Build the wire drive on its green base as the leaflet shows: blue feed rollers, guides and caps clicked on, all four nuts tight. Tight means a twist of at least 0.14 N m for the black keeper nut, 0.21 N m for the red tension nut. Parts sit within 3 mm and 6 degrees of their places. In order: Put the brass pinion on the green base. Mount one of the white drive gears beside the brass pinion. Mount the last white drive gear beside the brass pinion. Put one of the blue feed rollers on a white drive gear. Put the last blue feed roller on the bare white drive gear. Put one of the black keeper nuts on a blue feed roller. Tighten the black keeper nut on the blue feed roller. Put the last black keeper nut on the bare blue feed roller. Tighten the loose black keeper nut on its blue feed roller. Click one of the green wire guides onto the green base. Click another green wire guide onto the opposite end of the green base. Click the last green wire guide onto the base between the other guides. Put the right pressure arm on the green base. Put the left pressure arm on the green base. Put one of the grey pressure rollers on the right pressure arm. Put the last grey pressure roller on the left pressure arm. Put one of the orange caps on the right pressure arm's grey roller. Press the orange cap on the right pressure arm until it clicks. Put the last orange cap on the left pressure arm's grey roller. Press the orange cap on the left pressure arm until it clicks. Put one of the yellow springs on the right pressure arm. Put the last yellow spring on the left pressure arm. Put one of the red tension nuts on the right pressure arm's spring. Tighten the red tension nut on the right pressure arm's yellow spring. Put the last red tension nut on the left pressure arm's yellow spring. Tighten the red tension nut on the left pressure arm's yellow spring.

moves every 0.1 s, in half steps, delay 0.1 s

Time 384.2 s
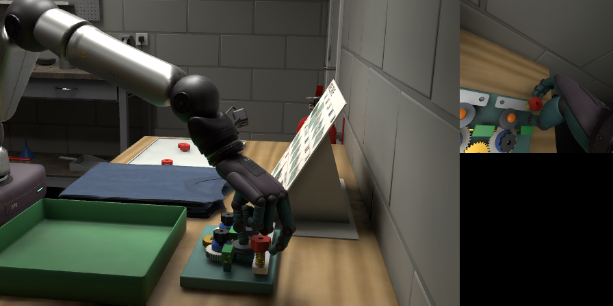C514 R515583453498600500591502459039t516520624i524573625m506574626r490540565l479539559e416504502

R496492494502398495500
R496494494502422496500
R495496496502454496500
hold
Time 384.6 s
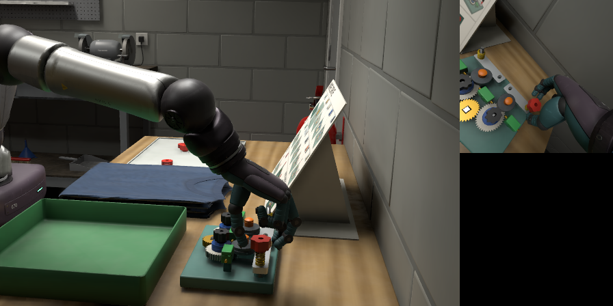C514 R515582452499600499598501519039t516520624i524573625m506574626r490540566l479539559e412518486

hold
hold
hold
Rt499505500i500496500m500494499
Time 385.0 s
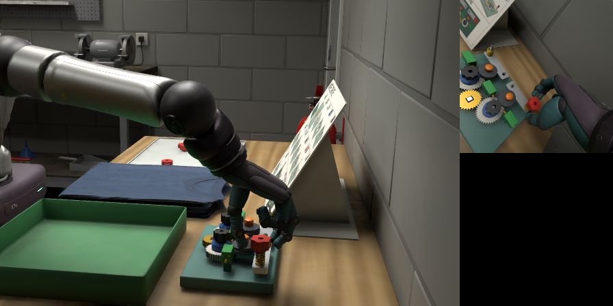C514 R515582452500600500596500527039t516520624i524573625m506574626r490540566l479539559e413521484

R498498504499502502500
R500498504499504502500i500496500m500495500
Rt500504500i500496500m500496500
R499498502500508500500t500504500i500496500m500496500
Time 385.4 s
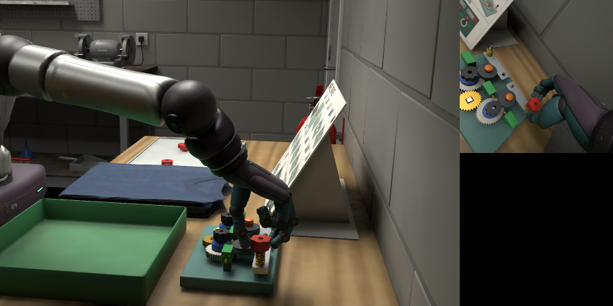C514 R515582452500600500597500526029t515525624i524569625m506568625r490540566l479539559e413520484

R497498501500512500500t500504500i500496500m500499500
R497498501500528500500t500499500i500496500m500501500
R497498501500546500500t501503499i499499500m500498499
R498500504500574500500t501508498i499498499m500495498r500501498l500500499
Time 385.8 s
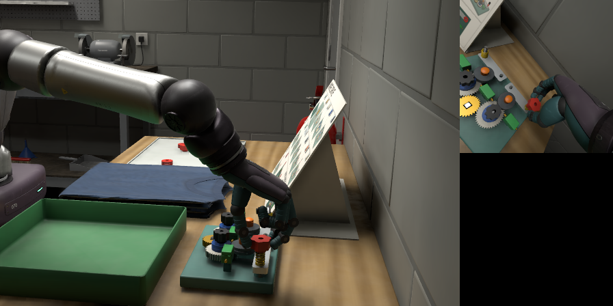C514 R515582452499600500599501516026t514526625i524566625m506568625r490540566l479539559e412518486

R497500503500596500500r500500497l500500497
R498500504498612499500t502509498i499497499m500496499l501500497
R498498504498618499500t503509498i499496499m500495499r500500497
R498498504498620499500t503510498i499495499r500500497l501501497
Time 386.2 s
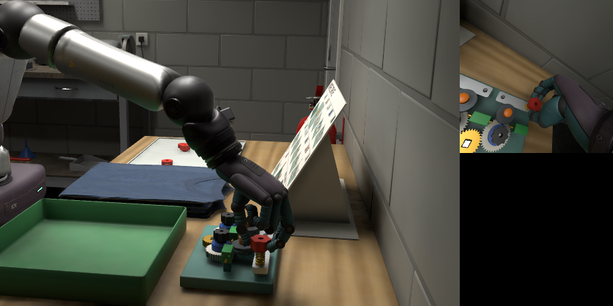C514 R515582452499600501592501462024t514528624i524567625m506567625r490540563l479539557e413506497

R499498502498620499500t503511498i499494499m499494499
R499496502497620501500m499493498r500500497
R499496502497620501500i499493498r500501497l500500498e589556586
R501496503497620501500t501511497m500494498l500500498
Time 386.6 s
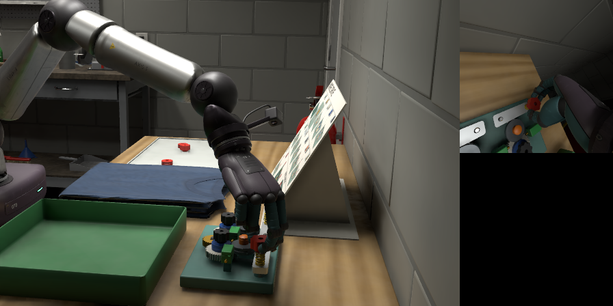C514 R515582452500600502547502411024t516528624i523567625m506566625r490540559l479540554e427504520

R501498503497618501500r500501498
R501498503497608501500
R501498503497592501500t501513497i500495499m500495498r499501499l500501499
R498498504499560502500
